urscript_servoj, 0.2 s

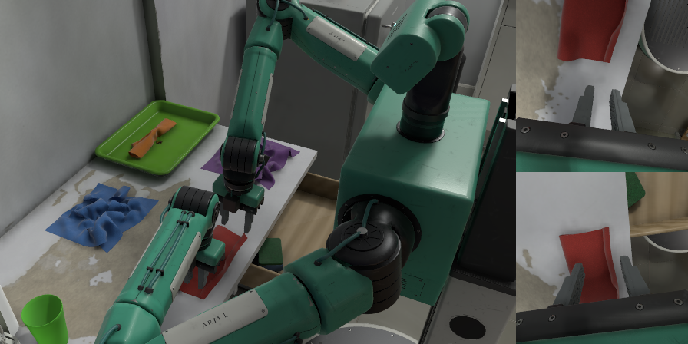R joints 111 12 -119 121 -88 61 15, 414 1 831, 7 -1 -100, -100 1 -7, 49. L joints 80 54 -87 135 77 -90 -9, 413 200 843, 7 1 -100, -100 0 -7, 22. Torso joints 537. Base. Camera 14 796 1692, 31 -72 -62, -91 -40 1
servoj([1.9303, 0.2032, -2.0760, 2.1099, -1.5427, 1.0587, 0.2661]) # right
rq_move(142) # right
servoj([1.3930, 0.9385, -1.5266, 2.3599, 1.3497, -1.5699, -0.1541]) # left
rq_move(204) # left
set_torso([0.537])
set_base([0.000, 0.000, 0.0000])

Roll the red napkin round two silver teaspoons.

servoj([1.9162, 0.1867, -2.0367, 2.0000, -1.4432, 1.0939, 0.1491]) # right
rq_move(128) # right
servoj([1.4275, 1.0198, -1.4885, 2.3169, 1.4480, -1.5863, -0.2804]) # left
